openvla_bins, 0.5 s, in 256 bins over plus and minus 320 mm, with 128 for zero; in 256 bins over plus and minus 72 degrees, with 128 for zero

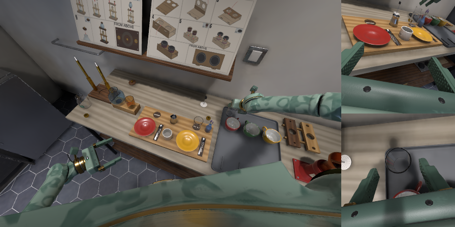R 387 -42 762, 13 1 99, 98 18 -13, 69. L -269 170 618, 81 -35 47, 58 60 -55, 110. Base. Camera 725, 0 -57 -82

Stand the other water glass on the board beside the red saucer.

129 130 139 128 127 128 161 128 128 128 128 128 128 255 128 128 128
